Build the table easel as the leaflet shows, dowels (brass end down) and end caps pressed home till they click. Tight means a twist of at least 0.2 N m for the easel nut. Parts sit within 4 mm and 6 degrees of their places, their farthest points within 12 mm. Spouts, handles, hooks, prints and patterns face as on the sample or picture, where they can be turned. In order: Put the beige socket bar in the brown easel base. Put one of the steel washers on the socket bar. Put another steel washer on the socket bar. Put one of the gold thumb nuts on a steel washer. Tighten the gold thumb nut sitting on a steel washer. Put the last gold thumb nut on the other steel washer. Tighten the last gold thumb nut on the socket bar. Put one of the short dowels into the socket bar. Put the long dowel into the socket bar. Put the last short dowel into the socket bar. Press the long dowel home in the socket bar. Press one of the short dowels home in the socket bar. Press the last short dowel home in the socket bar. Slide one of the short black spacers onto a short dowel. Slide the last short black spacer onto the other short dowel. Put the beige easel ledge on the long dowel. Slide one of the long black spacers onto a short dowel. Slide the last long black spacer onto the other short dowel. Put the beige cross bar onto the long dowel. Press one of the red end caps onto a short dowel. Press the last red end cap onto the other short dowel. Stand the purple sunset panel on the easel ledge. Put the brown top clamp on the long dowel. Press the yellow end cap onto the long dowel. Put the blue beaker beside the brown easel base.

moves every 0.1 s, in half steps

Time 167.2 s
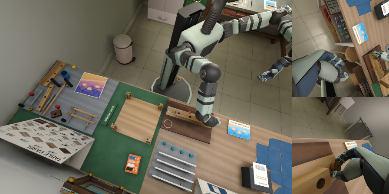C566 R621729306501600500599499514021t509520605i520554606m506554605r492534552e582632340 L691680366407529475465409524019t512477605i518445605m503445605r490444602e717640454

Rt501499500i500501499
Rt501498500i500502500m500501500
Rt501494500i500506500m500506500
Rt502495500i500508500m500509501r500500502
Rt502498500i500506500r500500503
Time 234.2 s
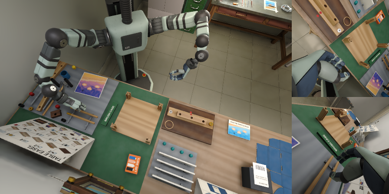C566 R406710326501600500592499460035t512516604i520564605m505564605r492534555e403624381 L548680367404529498472409531019t512477605i518445605m504445605r490444602e595640446

R432508505500536502500
R432506505500536500500
R432506505500536500500
R430508505500538500500
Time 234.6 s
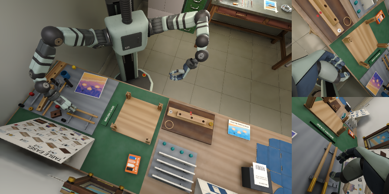C566 R391712327500600500578499437035t512516604i520564605m505564605r492534555e397624385 L548680367404529498472409531019t512477605i518445605m504445605r490444602e595640446

R432508503500536500500
R432508503500536502500
R432506505500536502500
R432506505500538500500
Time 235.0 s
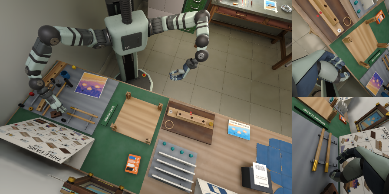C566 R376714327500600500558500419035t512516604i520564605m505564605r492534555e392626388 L548680367404529498472409531019t512477605i518445605m503445605r490444602e595640446

R432506505500536500500
R432508505500536500500
R434508506500536502500
R432508505502536502500e489514496
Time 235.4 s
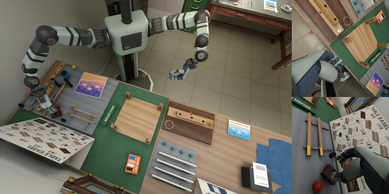C566 R363716328500600500538500407035t512516604i520564605m505564605r492534555e387628390 L548680367404529498472409531019t512477605i518445605m503445605r490444602e595640446

R432506503500536500500e493516493
R432508505500536500500e486518497
R432506505500536502500
R432506505500536502500
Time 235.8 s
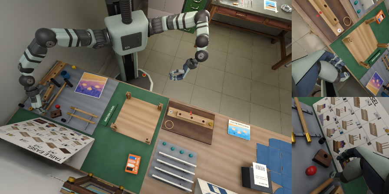C566 R347718328500600500508500400035t512516604i520564605m505564605r492534555e384631390 L548680367404529498472409531019t512477605i518445605m503445605r490444602e595640446

R434506506500536500500
R434506506500536500500
R432506503500536502500
R432508505500536502500
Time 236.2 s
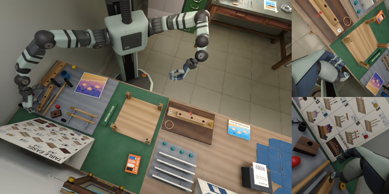C566 R332719329500600500482500402035t512516604i520564605m505564605r492534555e380635391 L548680367404529498472409531019t512477605i518445605m503445605r490444602e595640446

R432508505500536502500
R432506505500536500500
R434506506500536500500
R436506506500536502500
